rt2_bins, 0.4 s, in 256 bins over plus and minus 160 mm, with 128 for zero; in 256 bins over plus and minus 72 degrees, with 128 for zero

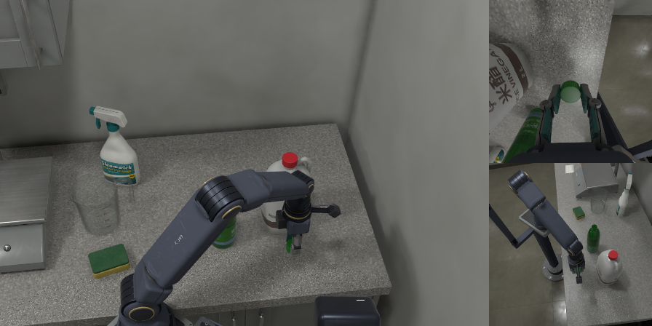R 497 -136 104, 1 0 -100, -67 -74 0, 34. Camera -325 -579 1372, 55 41 -73, 61 -79 2

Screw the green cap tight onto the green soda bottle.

0 116 175 203 128 128 139 255
